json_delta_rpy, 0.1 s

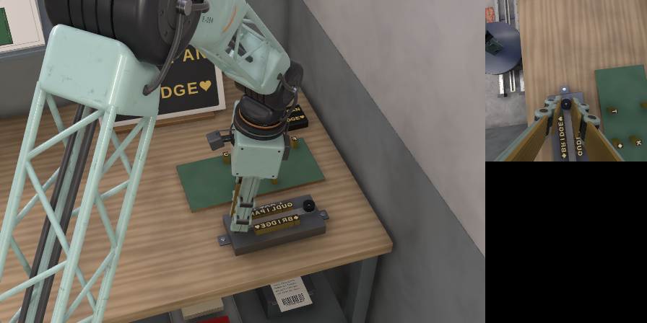R 724 169 67, -10 12 -99, 78 63 0, 23. Base. Camera 30 -366 1077, 57 43 -70, 59 -81 -1

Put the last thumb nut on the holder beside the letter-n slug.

{"arm": {"grip": 0.19}}
